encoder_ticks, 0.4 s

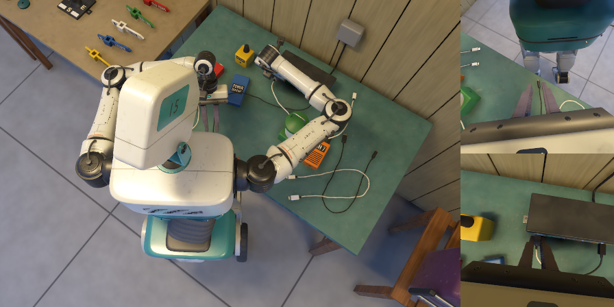R joints 84 53 -88 100 -114 85 82, 546 -317 825, 29 -19 -94, -55 -83 0, 16. L joints 85 1 -78 90 -67 100 -81, 273 -75 912, -47 -4 -88, -10 100 1, 25. Torso joints 275. Base. Camera -241 -192 2095, 33 4 -94, 4 -100 -3
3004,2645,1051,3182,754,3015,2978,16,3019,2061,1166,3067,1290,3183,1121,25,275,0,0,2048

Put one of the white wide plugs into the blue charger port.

3003,2647,1051,3183,755,3014,2976,28,3019,2061,1166,3067,1290,3183,1122,25,275,0,0,2048
